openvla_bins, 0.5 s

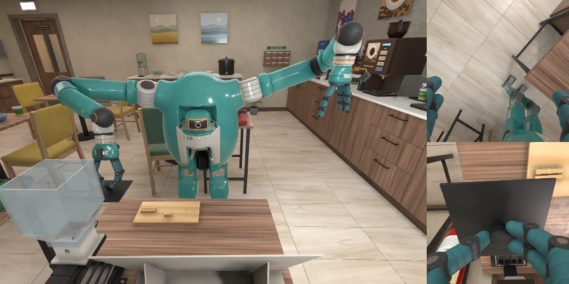R -378 148 740, 0 99 14, 100 0 -2, 17, tips 0 -17 144, 12 17 146, -12 18 146. L 420 -114 724, 2 91 40, -83 24 -50, 126, tips 0 75 145, 12 -74 147, -12 -74 147. Base. Camera 601, -2 -91 -41

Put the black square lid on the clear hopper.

135 58 71 129 129 129 5 128 128 128 128 129 129 128 129 128 128 128 128 128 128 128 255 128 128 128 128 128 128 128 128 128 128 128 128
